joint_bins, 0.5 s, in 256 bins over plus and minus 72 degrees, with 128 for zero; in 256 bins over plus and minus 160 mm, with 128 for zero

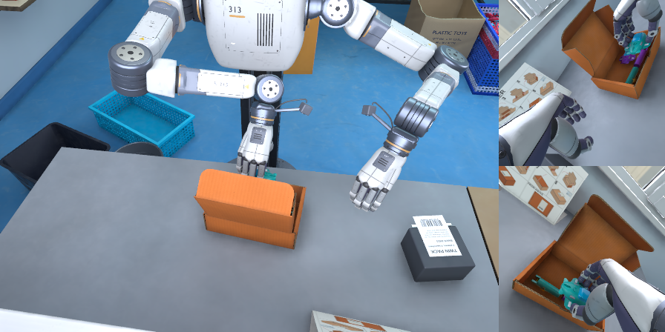R joints 88 6 -102 109 50 -94 114, 460 67 888, 0 -1 -100, 99 -14 0, 41, tips 14 19 124, 21 76 126, 3 74 125, -13 69 122, -28 71 110. L joints 23 67 -22 111 77 -63 -10, 504 328 895, 0 0 -100, -80 61 0, 37, tips 15 -21 124, 21 -73 125, 4 -73 125, -13 -73 122, -27 -76 109. Torso joints 663. Base. Camera 1093 137 1608, -67 -11 -74, -14 99 -1

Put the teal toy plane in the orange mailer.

114 118 123 92 116 147 114 69 128 128 128 128 128 128 128 128 128 128 128 128 128 128 128 127 128 128 128 128 129 128 97 128 128 128 128 128 128 128 128 128 128 128 128 128 128 128 132 128 128 128
